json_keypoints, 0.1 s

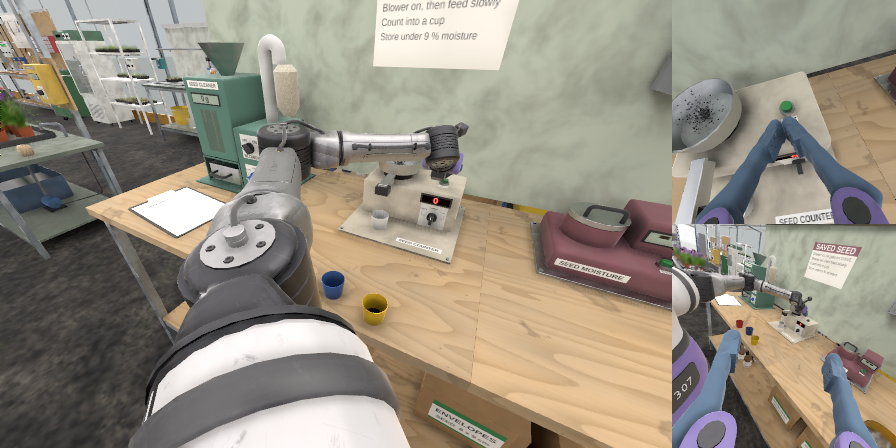R 373 -73 375, -1 99 -12, 100 1 1, 100. L 561 679 197, 59 58 -56, 70 -71 0, 0. Camera 66 85 490, 24 80 -55, 96 -29 0
{"right": {"points": [373.9, -191.6, 389.7, 312.8, -73.2, 374.4, 432.7, -71.9, 375.1]}, "left": {"points": [490.2, 608.6, 264.1, 567.7, 671.6, 196.7, 553.6, 685.8, 196.7]}}

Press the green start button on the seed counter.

{"right": {"points": [374.2, -191.7, 389.7, 313.0, -73.3, 374.5, 433.0, -72.0, 375.1]}, "left": {"points": [530.2, 646.3, 269.2, 604.0, 705.5, 194.7, 589.9, 719.7, 194.7]}}
